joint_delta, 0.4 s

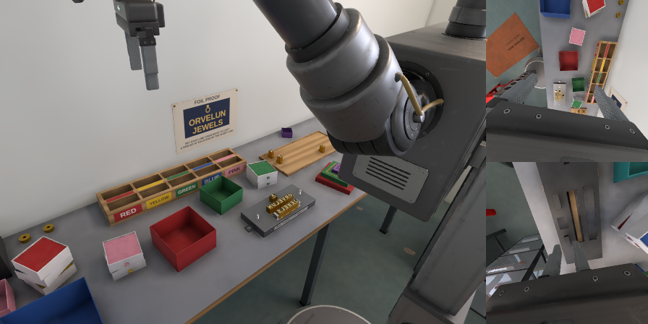R joints 73 92 -115 77 -49 9 -7, 241 -737 81, 0 0 -100, 100 -6 0, 23. L joints 157 40 -143 104 -79 44 -151, 446 401 527, 0 0 -100, 96 -27 0, 110. Torso joints 844. Base. Camera -70 665 703, 57 -60 -55, -70 -71 4

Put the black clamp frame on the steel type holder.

R466471473466559522513500 L501500500501500500500500 B500500500
